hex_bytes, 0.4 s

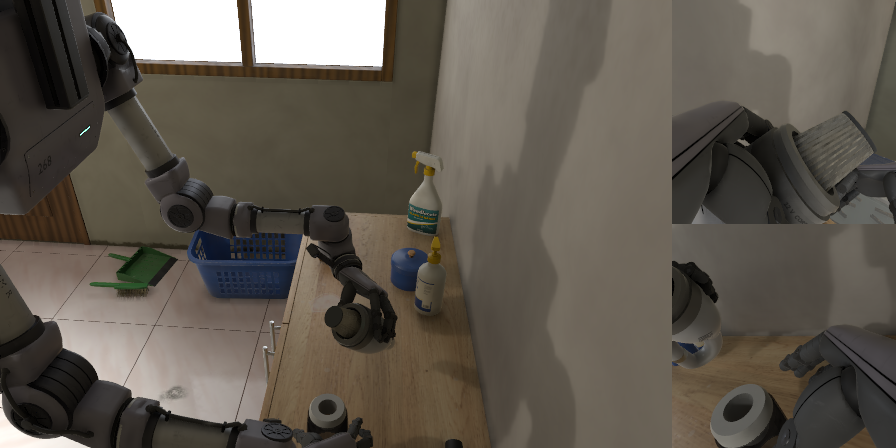R -6 818 579, -8 59 80, 99 0 10, 96, tips 15 -11 123, 25 101 126, 5 105 126, -16 103 122, -39 100 104. L 45 722 725, -17 56 -81, -81 39 44, 80, tips 8 0 125, 25 -99 126, 5 -92 126, -15 -93 122, -38 -92 108. Base. Camera 956, 0 55 84, 100 -1 0

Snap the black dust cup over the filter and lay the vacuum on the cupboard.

7D9807AA28008008000008008008007FE7F28078007E9800800800800800800800800800800800800800519800800800800800800800800800800800800800800800800800800
